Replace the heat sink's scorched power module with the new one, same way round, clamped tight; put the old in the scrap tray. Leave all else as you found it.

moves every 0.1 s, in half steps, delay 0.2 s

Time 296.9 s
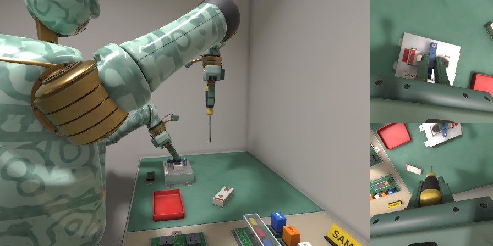C511 R523523446497600500500500600029e519471374 L491581463549587507514499401014e400563477

hold
L499496498
L499494498
L500490500
L500488500
hold
L499498498
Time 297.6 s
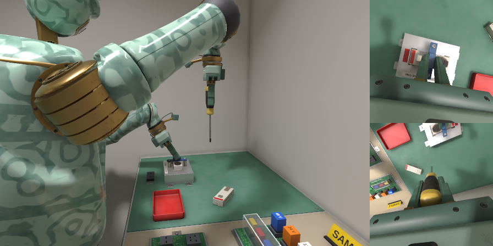C511 R524523446497600500500500600029e519471374 L491580463549587506514499401014e400562477

hold
L499498498500500500500
hold
hold
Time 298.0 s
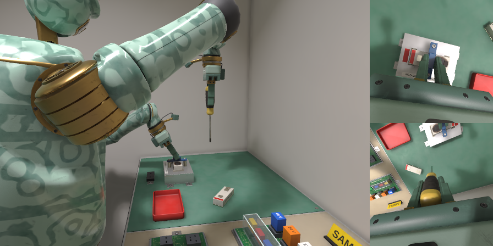C511 R523523446497600500500500600029e519471374 L491580463549587506514499401014e400562477

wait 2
L497494499502500499500
L497492499
L498490501501498497500
hold
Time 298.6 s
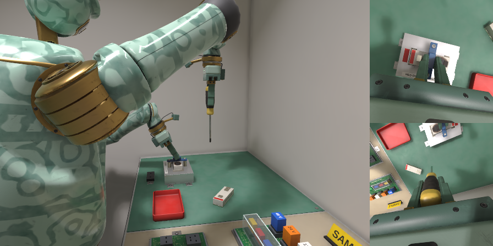C511 R524523446497600500500500600029e519471374 L491580463548587507514500401014e401562477

hold
hold
L497492499
L495488499501502497500
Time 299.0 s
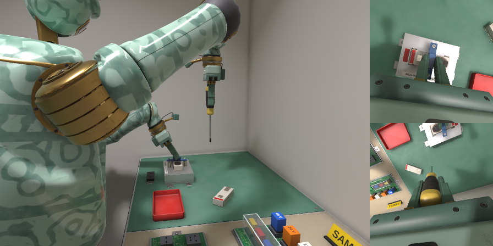C511 R524523446497600500500500600029e519471374 L491580463549587507515499401014e401562477

L485482498502506499500
L464476494502512499500
L437474488500520500500
L408484482499528503500
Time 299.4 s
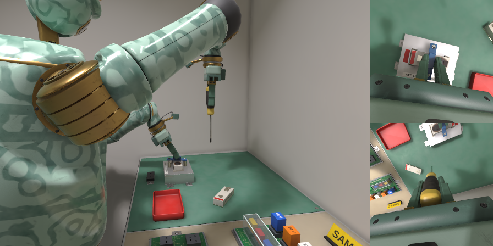C511 R525523446497600500500500600029e519471374 L490578463551586505511500401014e398561479

L399498483499534503500e403490516
L427516487499528503500
L467514492
hold
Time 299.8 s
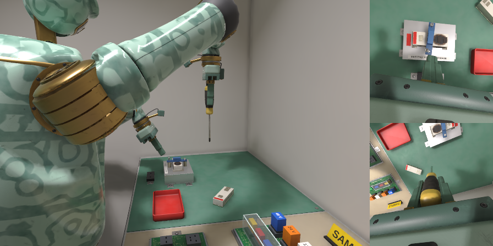C511 R523523446497600500499500600029e519471374 L471577461551586495490500400000e380559482

hold
hold
R493502504500514500500 L498496501501500497500
R486504508500532500500 L498492501500500493500
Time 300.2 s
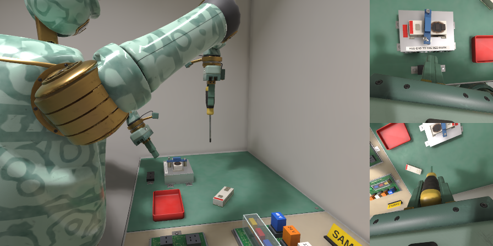C511 R523523446497600500500500600029e519471374 L471577460550586494489500401000e380559482

R477508516500556500500 L498488504497500488500
R469512523500580500500 L497484507497500483510
R462516530500596500500 L495482508498500480507
R458518532500604500500 L495480508499500479537
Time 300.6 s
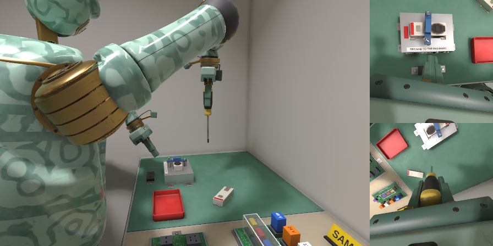C511 R520525449497600502531499595029e518472376 L470576461556583494489500401000e375560481

R458516532501608497500 L493478509498502478500
R458516532501610497500 L493478509498502478540
R456518531500610500500 L495478508497500479531e459508478
R457518530500610500500 L495480508497500479506e461510474
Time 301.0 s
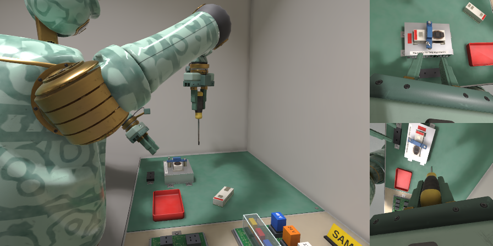C511 R511529456499600504589499545029e514474382 L469571463568573492488500401051e365560478

R461520528500602500500 L495482508497500479500e463508478
R466526525502592499500 L494482506498500480500
R475532520502570499500 L498486504498500485500
R484536512500544500500 L498490501499500491500
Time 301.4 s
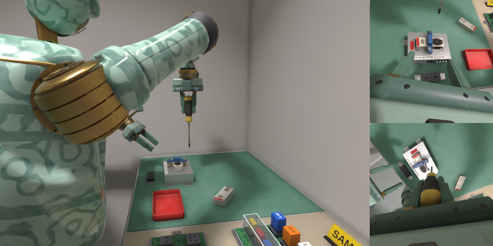C511 R503534463502600505595500468029e508477389 L468567465579561491489499401070e358562473

R491532505500522500500
R497522499
hold
R501502497
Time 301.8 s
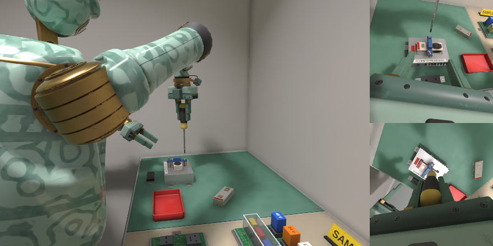C511 R500541466504600505582500442029e507480391 L468566466582556491489500401070e356562472

hold
hold
L500498500
hold
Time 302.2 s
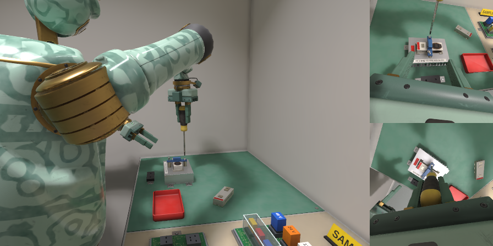C511 R500542465504600505582500443029e508481391 L468566466582557490489500401070e356562472

R499500498500498500500
R499506498500494500500
R499514498
R500520500500502500500
R500516500497530499500
R499506498497572499500
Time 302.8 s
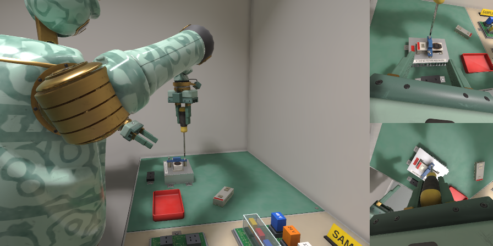C511 R500544465504600505583500445029e508482392 L468566466582557491489500401070e356562472

R499504498499600498500
R499504498500608500500
R499504498500608500500
R497504499500608500500
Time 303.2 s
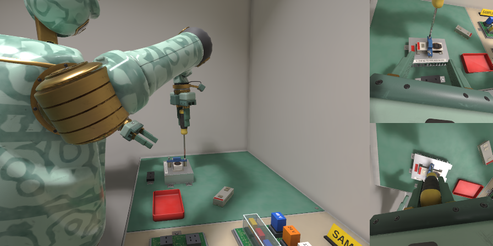C511 R500545465505600503541500409029e506482393 L468566466582557491489500401070e356562472

R497504499500608500500
R497504499500610500500
R500504500500610500500
R500504500500608500500
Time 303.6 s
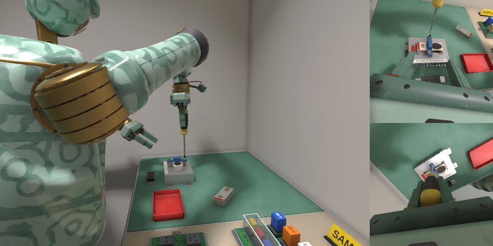C511 R500545465506600500463502407029e504483394 L468566466582557491489500401070e356562472

R497504499500608500500
R497504499500610500500
R498504501500562500500
R500504500500474500500
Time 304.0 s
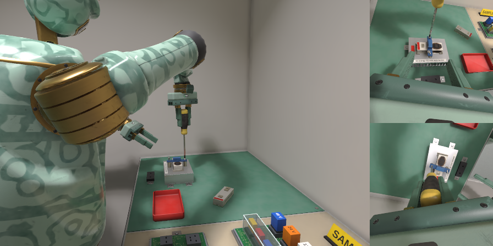C511 R500545465503600497407502464029e504483395 L468566466582557491489500401070e356562472

R500504500501412502500
R500504500501392502500
R498504501501390502500
R498504501501390502500
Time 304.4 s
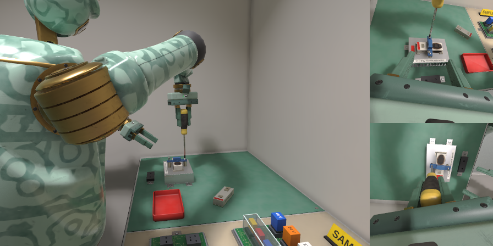C511 R500545465504600498425502434029e504483395 L468566466582557491489500401070e356562472

R497504499501388502500
R497504499501388502500
R497504499501388502500
R498504501501388502500
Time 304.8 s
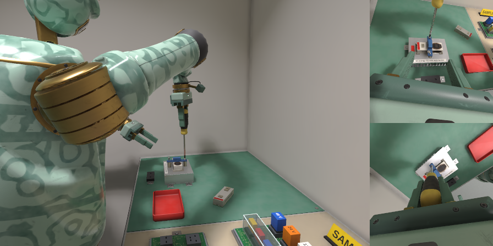C511 R500545465506600501497501400029e506482394 L468566466582557491489500401070e356562472

R497504499498402501500
R497504499498424501500
R499504498501440502500
R499504498501446502500
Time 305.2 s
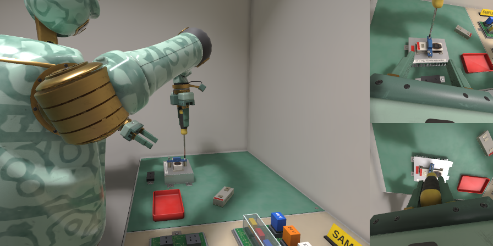C511 R500545465505600503558500419029e507482392 L468566466582557491489500401070e356562472

R499504498498446501500
R497504499498446501500
R499504498500446500500
R499504498500446500500
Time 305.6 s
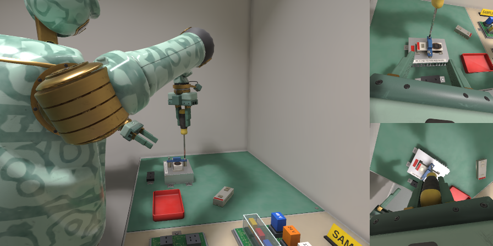C511 R500545465504600505588499453029e508483392 L468566466582557491489500401070e356562472

R499504498498446501500
R499504498498446501500
R499504498498432501500
R499504498500406500500
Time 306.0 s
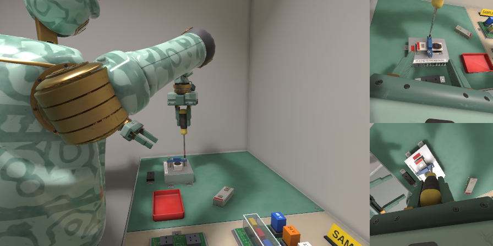C511 R499545465502600505599499486029e509483391 L468566466582557491489500401070e356562472

R499504498500388500500
R499504498498382501500
R499504498498382501500
R501504497500382500500
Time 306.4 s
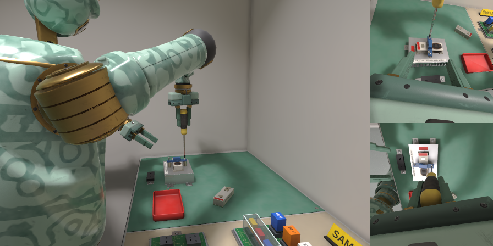C511 R499545465499600504577498563029e509484392 L468566466582557491489500401070e356562472

R501504497501382502500
R502504499500382500500
R500504500500382500500
R500504500500382500500
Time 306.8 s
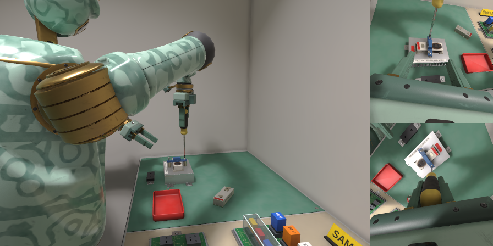C511 R499545465497600502512499599029e508485393 L468566466582557491489500401070e356562472

R500504500500380500500
R500504500500380500500
R499504498502410499500
R499504498503458501500
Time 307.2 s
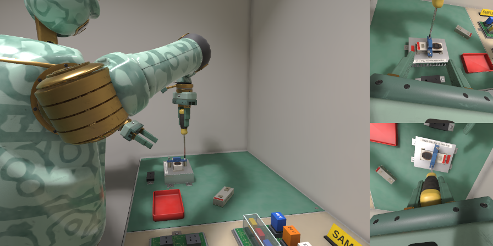C511 R500545465498600497431501572029e506486395 L468566466582557491489500401070e356562472

hold
hold
hold
R498498501500502500500
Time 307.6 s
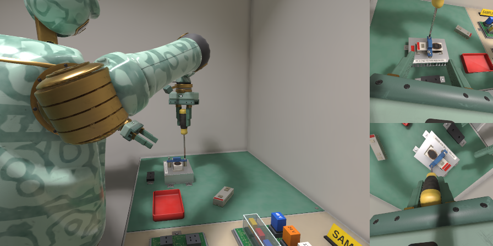C511 R500545465499600498413501549029e506485394 L468566466582557491489500401070e356562472

R500488500500506500500
R509466492500520500500 L506498499500498504500
R521444481500540500500e518478480 L514498496500496512486
R546434461500566500500e535464458 L531496493498490524500
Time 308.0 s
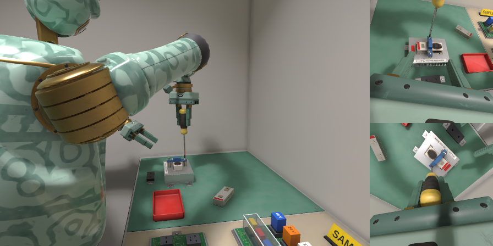C511 R500542464499600498417501555029e506484394 L468566466581558491489500401070e357562473

R571434444500588500500e550458440 L547494493499486538467
R582442435500596500500 L554492493501484544500
R581452433498592501500 L551490495501484544500
R560464448498570501500 L537488499502486534497
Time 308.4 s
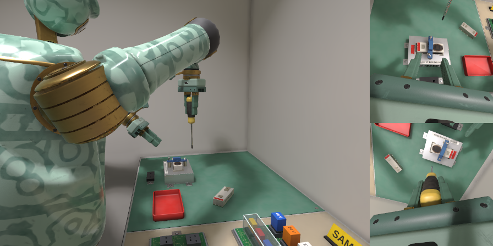C511 R511530455498600499454500589029e516476381 L476565464568573496497497400033e381558483

R536476467500546500500 L522490498502490522500
R517488485499522498500 L509496499500496512500
hold
L500498500
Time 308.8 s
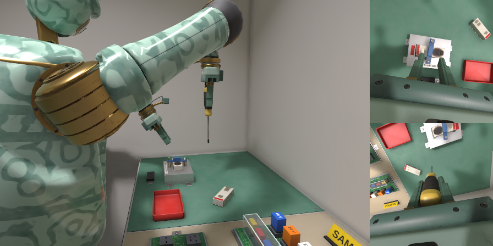C511 R523523445497600501500499600029e521473373 L484563463550587501506498400030e398550487

R497498499500500500500
hold
L499502498
L503512498
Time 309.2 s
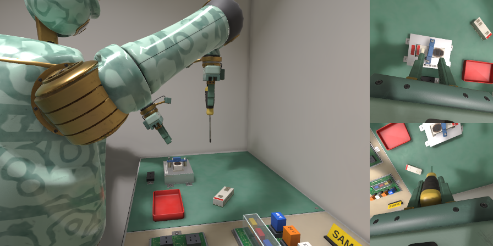C511 R523523445497600501500499600029e521473373 L484563463550587501505498400030e398550487

L509526499
L516546500
L522562498
L525560499
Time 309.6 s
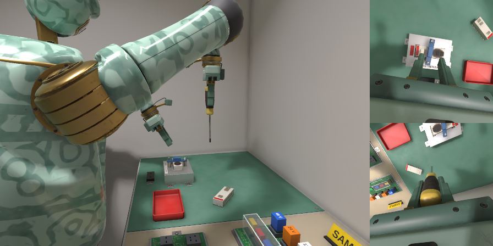C511 R523523445497600501500499600029e521473373 L485567463550587501505498400030e398554485

L521550499e504532472
L514534501
L509518499
L503506498
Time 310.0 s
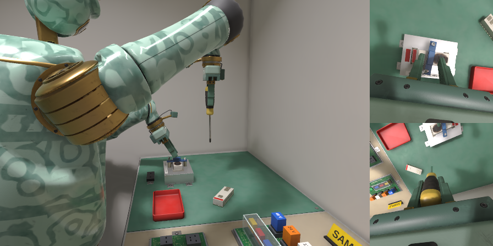C511 R523523445497600501500499600029e521473373 L490580463549587501505498400030e398561479

hold
hold
L500498500500500500470
hold
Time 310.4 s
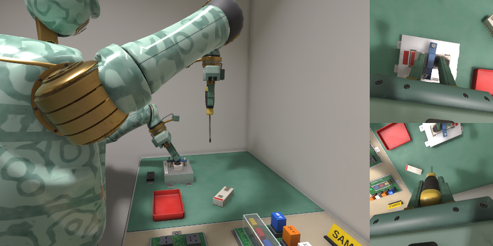C511 R523523445497600501500499600029e521473373 L491581463550587501505498400030e398561479

hold
hold
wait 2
L499496498
L499492498
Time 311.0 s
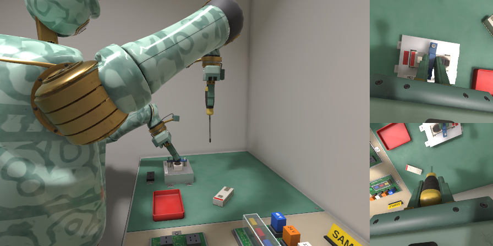C511 R523523445497600501500499600029e521473373 L491581463549587501505498400014e399561479

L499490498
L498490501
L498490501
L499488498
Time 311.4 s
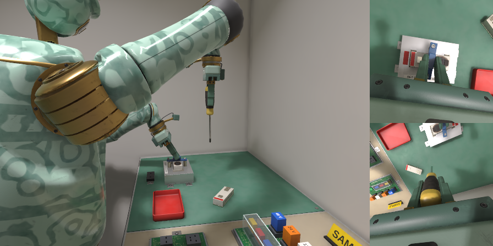C511 R523523445497600501500499600029e521473373 L491580463549587501505498400014e399560479

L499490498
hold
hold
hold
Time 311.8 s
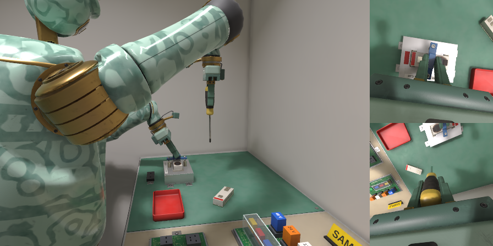C511 R523523445497600501500499600029e521473373 L491578463550587501505498400014e399559480

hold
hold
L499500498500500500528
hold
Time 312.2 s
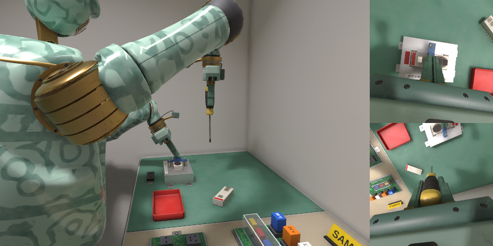C511 R523523445497600501500499600029e521473373 L491578463550587501505498400000e399559480

hold
hold
L500500500500498500500
L500504500500496500500
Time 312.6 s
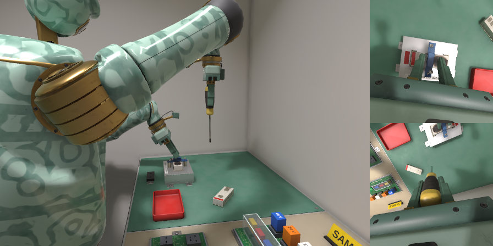C511 R523523445497600501500499600029e521473373 L491578463549587501506498400028e399559480

L502510499500494500500
L502514499498494501500
L500512500498494501500
L500506500500496500500
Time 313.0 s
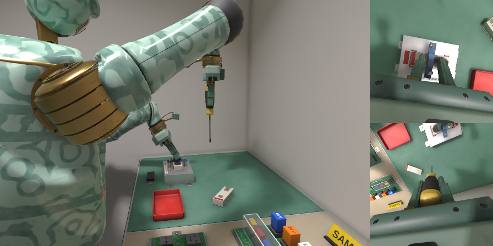C511 R523523445497600501500499600029e521473373 L491581463549587502510497401028e400560479

hold
hold
L499498498500500500472
hold
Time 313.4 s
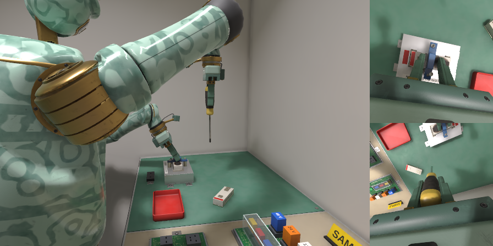C511 R523523445497600501500499600029e521473373 L491581463549587503511498401028e400561479

hold
hold
hold
hold
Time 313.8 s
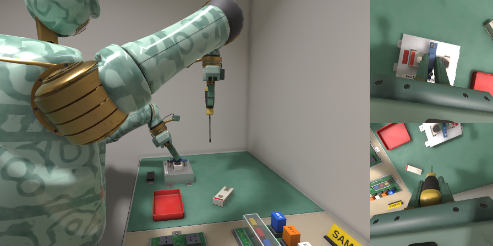C511 R523523445497600501500499600029e521473373 L491581463549587503511498401014e400561479

hold
L498494501
L498492501
L499490498
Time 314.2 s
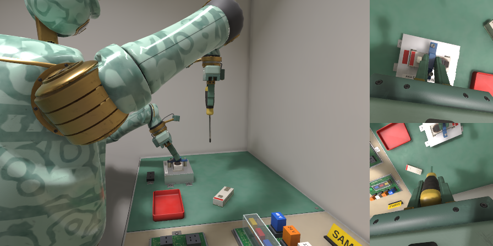C511 R523523445497600501500499600029e521473373 L491581463549587503511497401014e400561479

L499488498
L500486500
L499498498
L499500498
